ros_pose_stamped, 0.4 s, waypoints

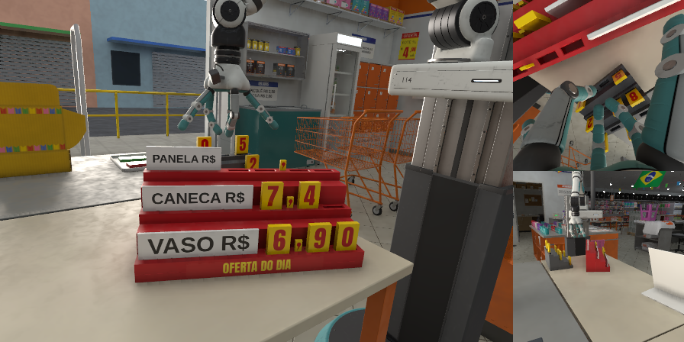R 604 -202 236, 0 1 -100, -7 -100 -1, 22, tips 0 -19 147, 112 -37 129, 11 16 146, -11 15 147, -112 -36 130. Base. Camera 924 474 338, -50 -82 -26, -86 51 6
pose: {position: {x: 0.6044, y: -0.2017, z: 0.2357}, orientation: {x: -0.999, y: 0.036, z: 0.001, w: 0.007}}
gripper: {position: 0.0222}
thumb: {thumb_x: 0.0000, thumb_y: -0.0191, thumb_z: 0.1466}
index: {index_x: 0.1122, index_y: -0.0365, index_z: 0.1292}
middle: {middle_x: 0.0114, middle_y: 0.0155, middle_z: 0.1462}
ring: {ring_x: -0.0109, ring_y: 0.0154, ring_z: 0.1469}
little: {little_x: -0.1124, little_y: -0.0363, little_z: 0.1296}
base: {forward: 0.0000, left: 0.0000, turn_left: 0.000}

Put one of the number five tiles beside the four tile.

pose: {position: {x: 0.6370, y: -0.2656, z: 0.1868}, orientation: {x: -1.000, y: -0.005, z: -0.001, w: 0.001}}
gripper: {position: 0.0221}
thumb: {thumb_x: 0.0000, thumb_y: -0.0181, thumb_z: 0.1458}
index: {index_x: 0.1119, index_y: -0.0366, index_z: 0.1296}
middle: {middle_x: 0.0103, middle_y: 0.0142, middle_z: 0.1463}
ring: {ring_x: -0.0101, ring_y: 0.0143, ring_z: 0.1460}
little: {little_x: -0.1112, little_y: -0.0357, little_z: 0.1308}
base: {forward: -0.0002, left: -0.0002, turn_left: 0.000}
